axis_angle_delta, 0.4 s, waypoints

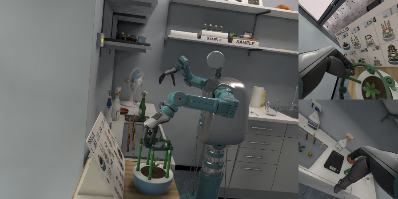R 411 -290 347, 0 0 -100, 100 0 0, 96, tips 15 -12 123, 21 106 124, 4 106 125. L 460 729 219, 6 0 -100, -70 -71 -5, 13, tips 14 -33 126, 20 -62 128, 3 -61 129. Base. Camera 417 1711 607, 6 -98 -20, -99 -9 12

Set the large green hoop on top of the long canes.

right position: 0.0 0.0 0.0
left position: 0.0 0.1 -1.0; rotation: -0.76 0.48 0.45 0.1; gripper: 0.0; thumb: 0.1 -1.8 -0.5; index: 0.0 0.7 -0.1; middle: 0.0 0.9 -0.3
base: 0.0 0.0 0.0
